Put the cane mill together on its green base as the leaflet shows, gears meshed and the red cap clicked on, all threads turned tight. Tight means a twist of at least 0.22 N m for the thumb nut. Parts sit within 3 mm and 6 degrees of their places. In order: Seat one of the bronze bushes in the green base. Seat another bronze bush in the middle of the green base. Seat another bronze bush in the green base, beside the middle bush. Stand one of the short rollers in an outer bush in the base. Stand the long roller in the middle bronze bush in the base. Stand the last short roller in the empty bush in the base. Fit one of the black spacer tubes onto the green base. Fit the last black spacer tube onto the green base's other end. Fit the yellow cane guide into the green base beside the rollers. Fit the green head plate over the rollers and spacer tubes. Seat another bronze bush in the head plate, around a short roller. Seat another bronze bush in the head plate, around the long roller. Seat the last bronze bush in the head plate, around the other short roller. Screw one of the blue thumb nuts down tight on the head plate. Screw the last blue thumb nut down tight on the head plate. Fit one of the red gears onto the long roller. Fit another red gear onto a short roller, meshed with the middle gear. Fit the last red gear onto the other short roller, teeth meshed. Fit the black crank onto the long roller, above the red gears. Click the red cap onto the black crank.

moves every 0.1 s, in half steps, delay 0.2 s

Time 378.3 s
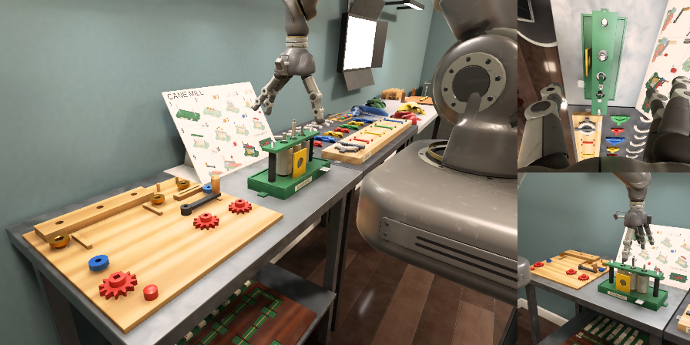C522 R526544477499600501419499559152t500411677i530619662m500590678r470621660e553427393

R485498496t500511500m500488500
R466498488500506500500t500511499m500489499
R447496481501514498500t500509499m500490499
R436494476501522498500t500507499m500489500
R434494475500530500500t500507500m500488500
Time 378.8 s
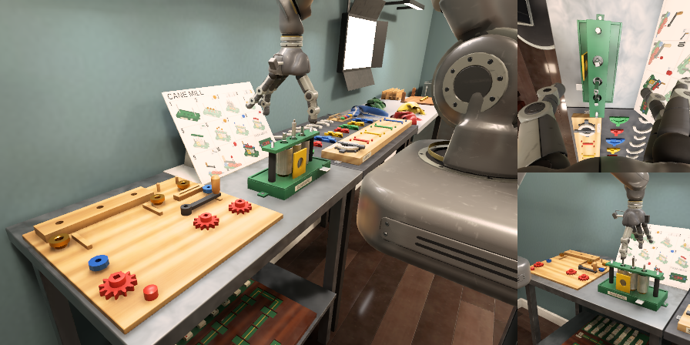C522 R520543475499600501421499562135t500419676i530622660m500578678r470625657e552428393

R438496478500534500500t500507500m500487500
R441496479500534500500t500507500m500488500
R443496480500536500500t500507500m500488500
R443494480500536500500t500508499m500488500
R443496480500536500500t500508499m500488500
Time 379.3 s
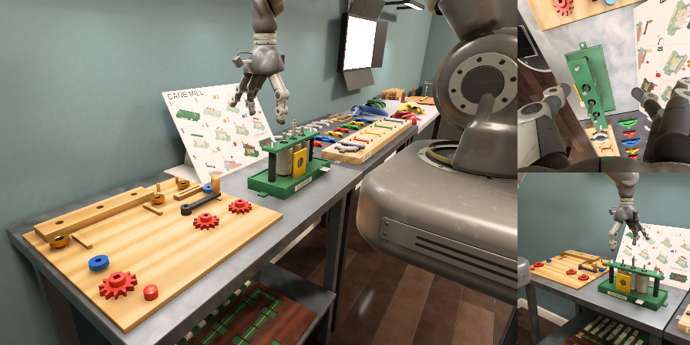C522 R503542469500600501443499582106t500430676i530622660m500559678r470625657e544429390

R443496480499536502500t500509500m500488500
R445496481499536502500t500510500m500488500
R445494481500536500500t500510500m500488500
R444496478500536500500t500510500m500489500
R443496480500534500500t500509500m500495500
